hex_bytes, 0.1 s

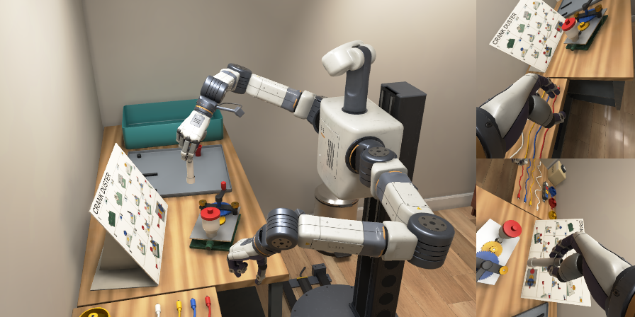R -167 656 1311, -32 94 11, -32 0 -95, 14, tips 15 31 124, 23 61 125, 6 59 126, -10 43 56, -22 42 51. L 8 793 912, 0 100 0, 78 0 -63, 40, tips 15 -20 124, 23 -75 125, 6 -75 125, -10 -41 65, -22 -39 59. Base. Camera 926, -1 45 89, 100 2 0

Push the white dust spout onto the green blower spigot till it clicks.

8DD8C07C9800800800FFE80080080080080080080080080080080080080080080080080080080080080094B800800800800800800800800800800800800800800800800800800
